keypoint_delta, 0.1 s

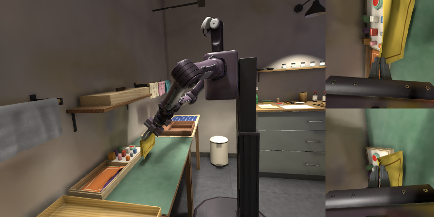R -80 341 1240, -68 71 18, 68 70 -19, 3. L -135 341 1041, -68 71 19, 68 70 -19, 2. Base. Camera 519, -1 17 99, 100 7 0

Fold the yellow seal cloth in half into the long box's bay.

R501500502496496500502503499 L501499502502504499496498500 B500508500
